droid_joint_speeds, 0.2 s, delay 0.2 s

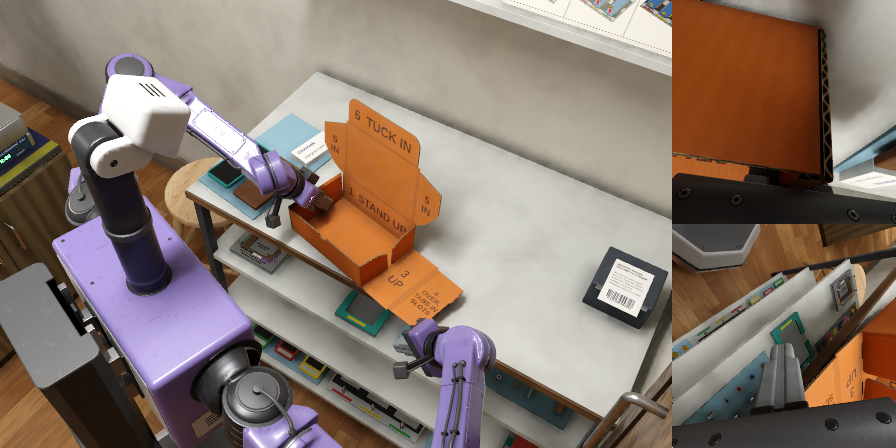R joints 83 86 88 122 -39 -72 44, 399 -225 23, -1 64 -76, -2 76 64, 0. L joints 114 52 57 129 -107 -72 113, 507 155 30, 61 -5 -79, -3 100 -9, 13. Torso joints 663. Base. Camera -91 -623 1131, 40 49 -77, 77 -63 0

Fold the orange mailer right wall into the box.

[0.00, -0.01, 0.00, -0.01, 0.00, 0.00, 0.00, 1.00, -0.01, 0.00, 0.00, -0.01, -0.01, 0.03, -0.02, 0.96, 0.000, 0.000, 0.000, 0.00]
